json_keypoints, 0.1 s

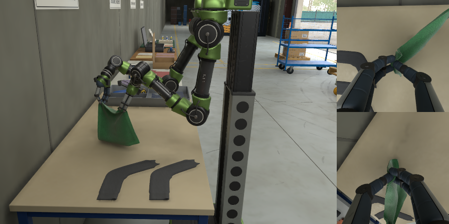R 638 -51 1047, 12 13 -98, -58 -79 -17, 0, tips 0 -7 144, 12 0 146, -12 5 147. L 494 97 1058, 44 12 -89, -1 -99 -14, 0, tips 0 9 144, 12 -4 147, -12 -3 146. Base. Camera 251 1595 1556, 0 -95 -32, -100 -1 2
{"right": {"points": [623.5, -66.4, 1165.2, 644.1, -43.3, 1048.8, 632.4, -59.2, 1045.3], "thumb": [0.0, -7.0, 144.1], "index": [11.5, 0.1, 145.7], "middle": [-11.5, 4.6, 147.1]}, "left": {"points": [441.0, 82.6, 1164.3, 494.0, 87.2, 1056.3, 494.2, 107.0, 1059.1], "thumb": [0.0, 8.8, 143.9], "index": [11.5, -3.6, 146.7], "middle": [-11.5, -3.4, 146.0]}, "base": [0.0, 0.0, 0.000]}

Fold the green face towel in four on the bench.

{"right": {"points": [621.8, -81.4, 1189.0, 647.5, -60.7, 1073.2, 633.1, -74.0, 1069.3], "thumb": [0.0, 18.7, 128.3], "index": [11.5, -20.6, 133.3], "middle": [-11.5, -18.9, 134.0]}, "left": {"points": [453.2, 79.5, 1180.0, 508.6, 84.8, 1073.2, 510.4, 104.6, 1077.1], "thumb": [0.0, -16.8, 128.8], "index": [11.5, 18.9, 133.5], "middle": [-11.5, 16.5, 134.7]}, "base": [0.0, -0.1, 0.000]}
